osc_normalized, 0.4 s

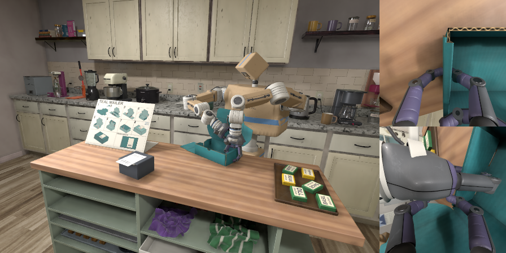R 413 111 95, -8 87 -49, 5 -49 -87, 26, tips 0 -29 146, 0 14 143. L 461 107 18, -5 0 -100, -4 -100 0, 2, tips 0 15 144, 0 -4 143. Base. Camera 1370 550 468, -74 -61 -27, -64 77 3

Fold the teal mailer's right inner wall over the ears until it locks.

[0.000, 0.000, 0.000, 0.000, 0.000, 0.000, -0.18, 0.000, 0.000, 0.000, 0.000, 0.068, -0.012, 0.000, 0.000, 0.000, 0.000, 0.000, 0.000, 1.00, 0.000, 0.000, 0.000, 0.000, 0.000, 0.000, 0.000, 0.000, 0.000]
